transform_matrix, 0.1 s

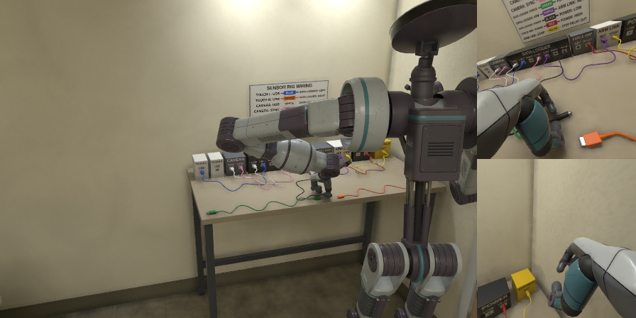R 729 -267 325, 48 20 -85, 74 -62 27, 11, tips 24 36 133, 26 81 135, 9 54 93. L 463 203 3, 14 -21 -97, -86 -52 -1, 8, tips 24 -38 133, 26 -79 136, 9 -54 92. Base. Camera -1170 530 817, 93 4 -36, 3 -100 -2
right matrix: 0.475 0.736 0.483 0.729 0.758 -0.621 0.201 -0.267 0.448 0.270 -0.852 0.325; gripper: 0.011; thumb: 0.024 0.036 0.133; index: 0.026 0.081 0.135; middle: 0.009 0.054 0.093
left matrix: 0.499 -0.856 0.136 0.463 -0.829 -0.517 -0.212 0.203 0.252 -0.007 -0.968 0.003; gripper: 0.008; thumb: 0.024 -0.038 0.133; index: 0.026 -0.079 0.136; middle: 0.009 -0.054 0.092
base: 0.000 0.000 0.000

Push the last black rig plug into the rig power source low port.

right matrix: 0.474 0.736 0.483 0.728 0.758 -0.620 0.202 -0.267 0.449 0.271 -0.852 0.326; middle: 0.009 0.055 0.093
left matrix: 0.497 -0.856 0.142 0.463 -0.828 -0.517 -0.217 0.203 0.259 -0.010 -0.966 -0.003
